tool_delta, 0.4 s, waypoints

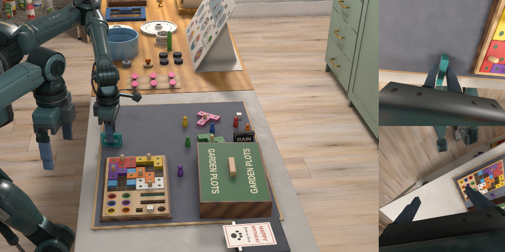R -289 710 1052, 0 100 0, 16 0 99, 110. L -238 951 1481, -1 100 1, -6 1 -100, 23. Base. Camera 993, 0 53 85, 100 0 0

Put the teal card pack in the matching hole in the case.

L500500500500500500487 B500500500
